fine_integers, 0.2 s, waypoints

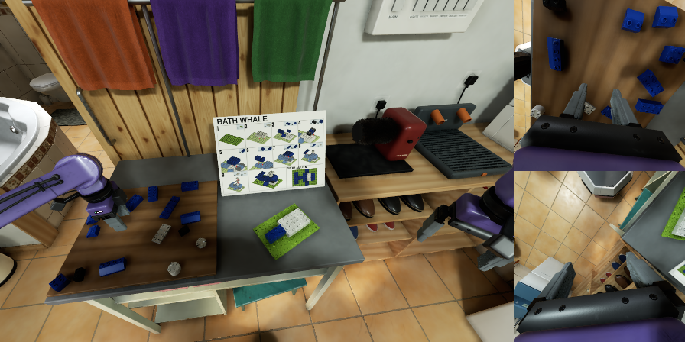R 350 -376 237, 0 0 -100, 50 86 0, 94. L 443 442 97, 0 -1 -100, 94 35 0, 44. Base. Camera 131 6 640, 71 5 -70, 7 -100 0
35018,-37606,23716,-8165,-30317,17,9400,44274,44184,9671,17878,25796,-70,4441,0,0,0

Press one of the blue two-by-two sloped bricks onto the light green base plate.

35041,-37614,23710,-8164,-30318,29,9400,43832,51560,9700,18348,25526,33,4441,0,-1,1
